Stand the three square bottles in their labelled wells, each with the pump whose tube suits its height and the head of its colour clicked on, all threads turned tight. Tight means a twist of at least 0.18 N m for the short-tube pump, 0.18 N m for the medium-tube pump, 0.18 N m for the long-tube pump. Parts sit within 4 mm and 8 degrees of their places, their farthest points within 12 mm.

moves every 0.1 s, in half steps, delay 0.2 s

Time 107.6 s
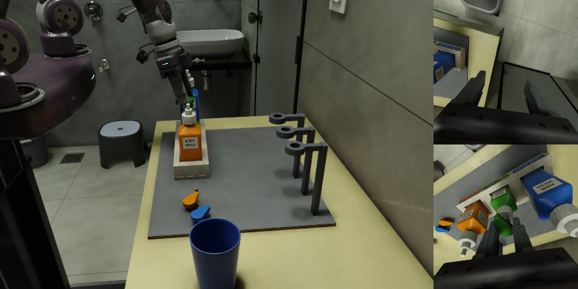C528 R480583472527596493520501598028e435473445 L452568545514599502483500599073e411455518

R500526496
R502526496
hold
hold
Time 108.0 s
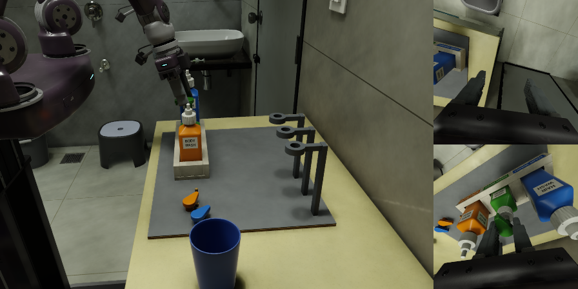C528 R480583472528596493520501598028e435473446 L451568545514599503483500599073e411455518

R500524496
hold
hold
R500512496
R500502496
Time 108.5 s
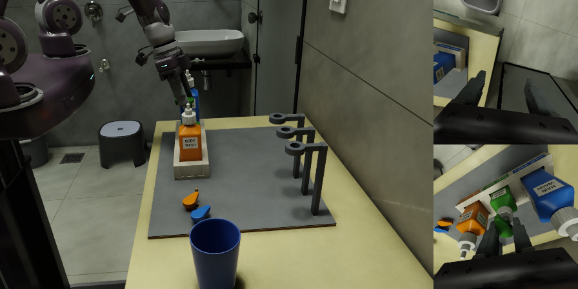C528 R480584472529596493520501598028e435473446 L451568545514599503483500599073e411455518

R500502496
R499502497501500503515
R497502496
hold
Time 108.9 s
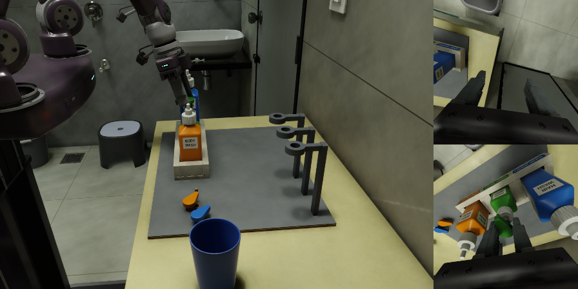C528 R480583472527596494520501598028e435473445 L452568545513599502483500599073e411455518

hold
R497494496
R493474497500502500500
R488452492500506500500
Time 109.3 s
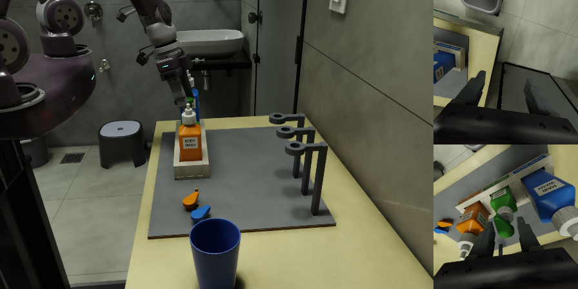C528 R480584472527596494520501598043e435473445 L452568545514599502483500599073e411455518

R490442469500522504500
R498444444503542508500
R509458420502554510500
R519472405500558509500
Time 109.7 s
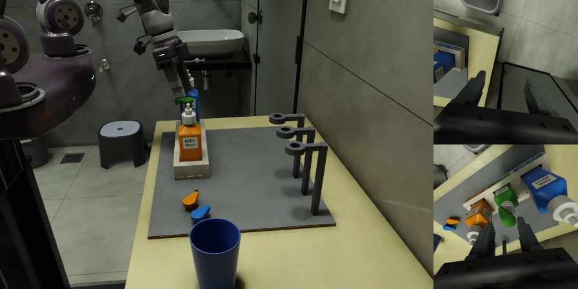C528 R479574468524597491532501595043e431466438 L452568545514599502483500599073e411455518

R526484399499560506500
R527492398497560505496
R526502399496560505500
R523516400494562504500
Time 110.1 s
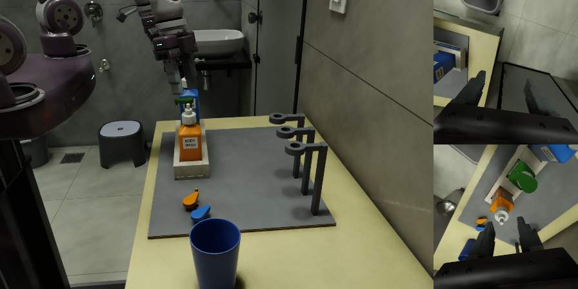C528 R483568450514598485565502576043e433464432 L452568545514599502483500599073e411455518

R516534406492560503500
R513552413488560501500
R508568424487560500500
R500580436487558498500
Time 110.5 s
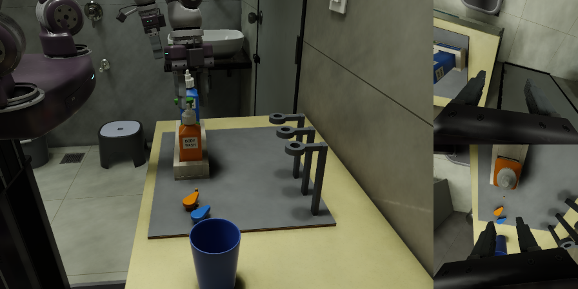C528 R488574427500597477594508534039e444469425 L452568545514599502483500599073e411455518

R496586449484558497500
R491590458482558496500
R487592467483556494500
R485588475483550494500
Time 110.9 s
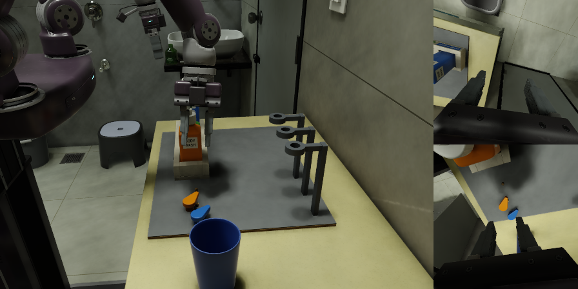C528 R489589416490595470599509495039e454479424 L452568545514599503483500599073e411455518

R486568482487536496500
R491546487491522496500
R495524493495512496500
hold
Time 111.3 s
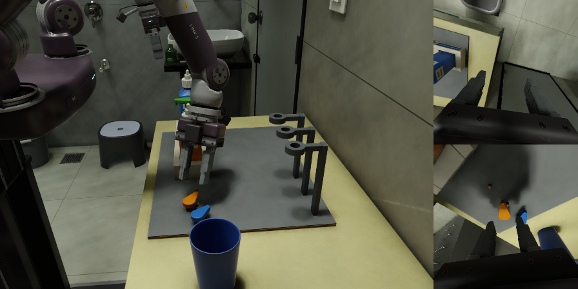C528 R487607411481591464591503459039e464494424 L452568545514599503483500599073e411455518

hold
R498500499
hold
hold
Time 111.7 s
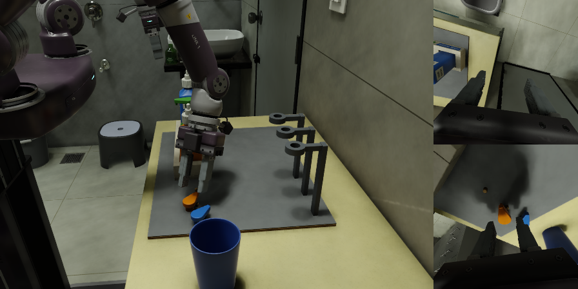C528 R486610410480591463589501454039e465497424 L452568545514599503483500599073e411455518

R491518491
R485536484497498501500
R489534486
R494522490500500500500
R496510494
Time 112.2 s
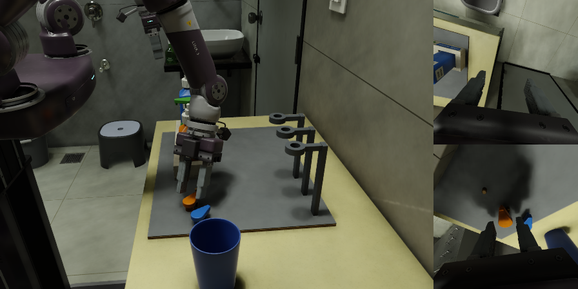C528 R485614408480590462589501455039e466500424 L452568545514599502483500599073e411455518

R496502498
hold
hold
R498498499500500500479
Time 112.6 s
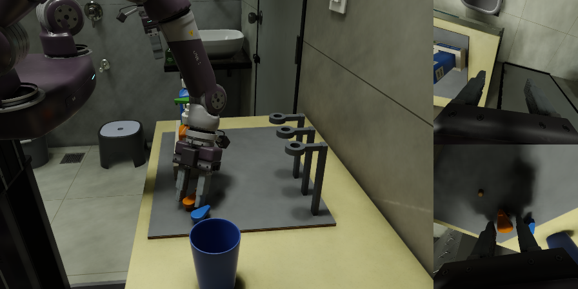C528 R484618407480590462589501455039e467503423 L452568545513599503483500599073e411455518

hold
hold
hold
hold
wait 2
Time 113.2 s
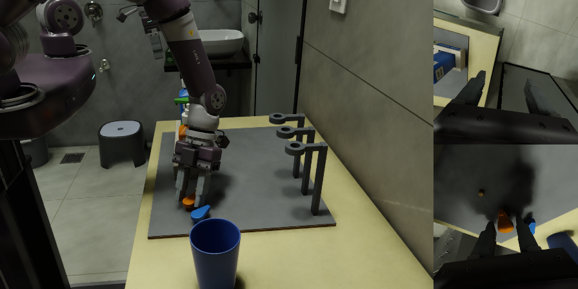C528 R484617407480590462589501455028e467503423 L452568545513599503483500599073e411455518

hold
R498494499
R499472497501498498500
R499444497500490500500
R501420498500464500500
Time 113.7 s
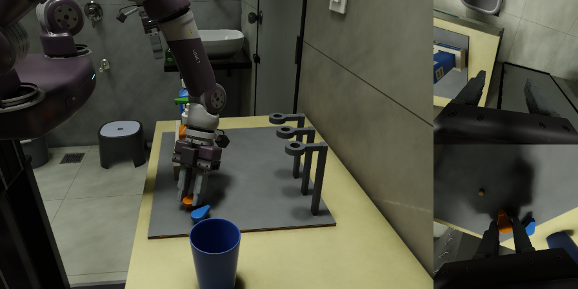C528 R484615407481591462589500455028e466500423 L452568545513599503483500599073e411455518

R504404497500438500500
R504398500497428501500
R505396503497426501500
R505396507497424501500
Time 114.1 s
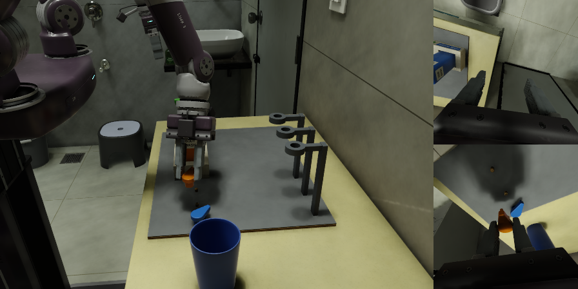C528 R485598407495591458599500487028e458487423 L452568545513599502483500599073e411455518

R505398513499424502500e422418487 Le498500499
R503402526499424502500
R502406538498424499500
R497420556498426499500
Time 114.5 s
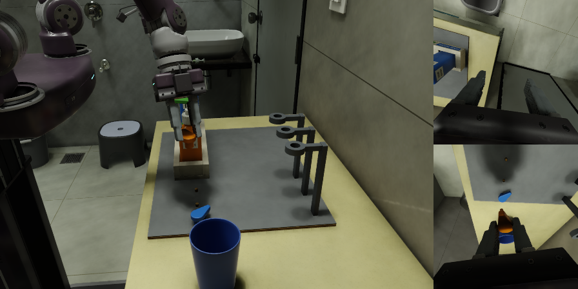C528 R487573410521590463586500551028e435464421 L452568545513599502483500599073e411455518

R495434575499426502500
R494456590499426502500
R494476601502426501500
R490490604502426501500
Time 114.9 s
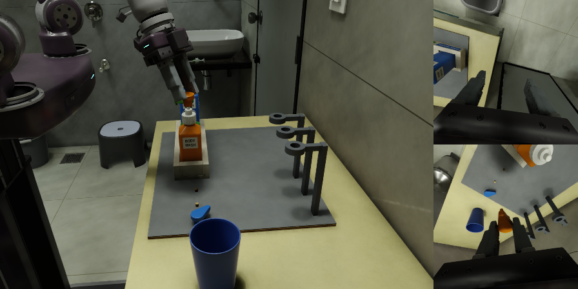C528 R486559426538590479546501589028e421456419 L452568545513599503483500599073e411455518

R488498599502430501500
R491508574502448501500
R494516546502468501500
R496512522502484501500
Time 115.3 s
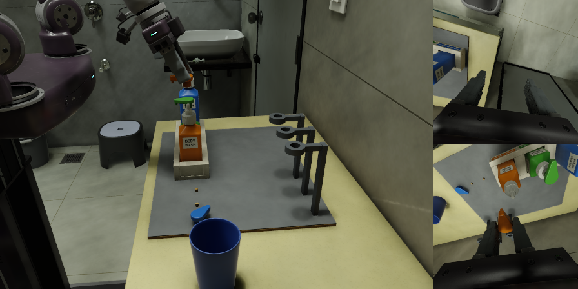C528 R484558446543590499499501600028e419455422 L452568545514599503483500599073e411455518

hold
hold
hold
hold
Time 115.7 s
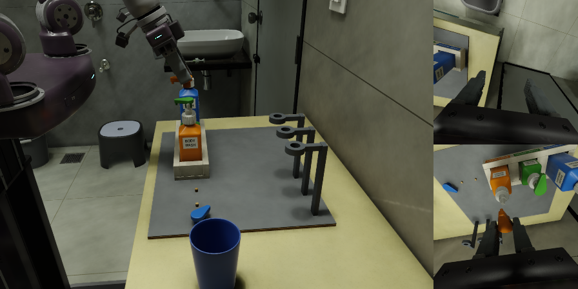C528 R483560449542591503492501600028e420455423 L452568545514599503483500599073e411455518

R501520498
R501540498
R501544498501502498500
R499538497
R497528496
